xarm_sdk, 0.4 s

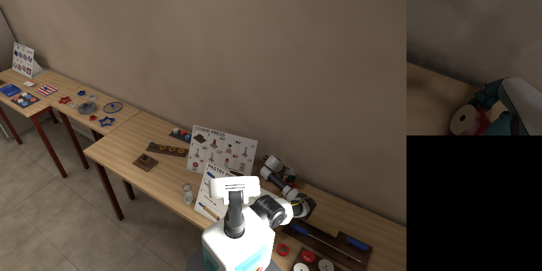R 288 -658 32, -19 2 -98, -13 -99 0, 46, tips 15 17 124, 25 80 126, 6 77 125, -10 40 62, -21 40 56. Base. Camera -415 333 1380, 65 -40 -64, -56 -82 -6
arm.set_servo_cartesian([288.4, -658.3, 32.2, 180.0, 10.8, -7.5])
arm.set_gripper_position(405)
arm.move_thumb(15.2, 17.4, 124.3)
arm.move_index(24.7, 79.6, 125.6)
arm.move_middle(6.0, 76.7, 124.9)
arm.move_ring(-9.7, 40.3, 61.6)
arm.move_little(-20.8, 39.8, 55.7)
base.move(0.0, 0.0, 0.0)

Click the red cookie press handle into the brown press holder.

arm.set_servo_cartesian([288.8, -658.4, 41.4, 180.0, 10.8, -7.5])
arm.set_gripper_position(276)
arm.move_thumb(19.3, 58.9, 109.2)
arm.move_index(21.4, 53.1, 119.6)
arm.move_middle(5.8, 56.4, 118.0)
arm.move_ring(-9.7, 40.7, 57.8)
arm.move_little(-21.0, 40.2, 53.1)
